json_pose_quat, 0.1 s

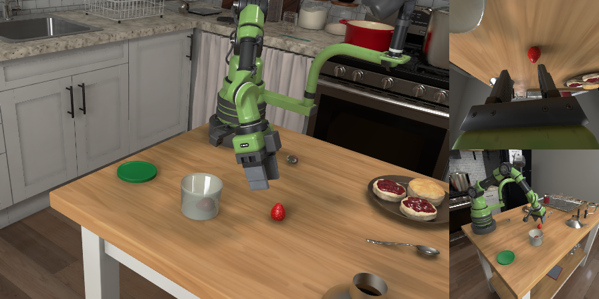R 315 267 94, 0 41 -91, -99 -15 -7, 48. Camera 1044 639 547, -75 -49 -44, -58 81 9
{"arm": {"position": [0.315, 0.267, 0.094], "rotation": [0.159, -0.745, 0.634, 0.134], "gripper": 0.048}}

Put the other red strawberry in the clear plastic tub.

{"arm": {"position": [0.295, 0.290, 0.079], "rotation": [0.175, -0.636, 0.738, 0.143]}}
